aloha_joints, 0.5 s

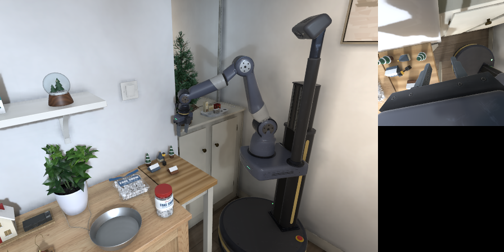R joints 7 29 83 -10 64 50, 522 -92 144, 7 -16 -98, -80 -59 5, 50. Torso joints 447. Base. Camera 667 1070 648, -15 -92 -37, -99 17 -2
[0.124, 0.500, 1.448, -0.174, 1.112, 0.877, 0.46, 0.447, 0.000, 0.000, 0.000]

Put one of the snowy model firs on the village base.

[0.045, 0.702, 1.243, -0.197, 1.105, 1.141, 0.46, 0.447, 0.000, 0.000, 0.000]
